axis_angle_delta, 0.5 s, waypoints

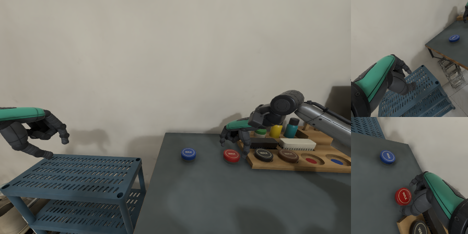R 603 -146 47, 0 0 -100, 76 65 0, 44, tips 15 6 124, 15 87 126, 7 44 74, -10 40 66, -22 39 60. L 432 328 159, 23 -15 -96, -95 16 -25, 14, tips 15 -26 124, 15 -68 125, 6 -43 74, -10 -40 66, -21 -39 60. Base. Head 6 10. Camera 203 10 343, 91 10 -40, 10 -99 -2

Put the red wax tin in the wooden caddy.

right position: 0.1 -0.1 -1.9; gripper: 4.4; thumb: 0.0 0.1 0.0; index: 0.0 0.0 0.0; middle: 0.0 0.0 -0.1; ring: 0.0 0.0 0.0; little: 0.0 0.0 -0.1
left position: 0.0 0.0 0.0; thumb: 0.0 0.0 0.0; index: 0.0 0.0 0.0; middle: 0.0 0.0 0.0; ring: 0.0 0.0 0.0; little: 0.0 0.0 0.0
base: 0.0 0.0 0.0
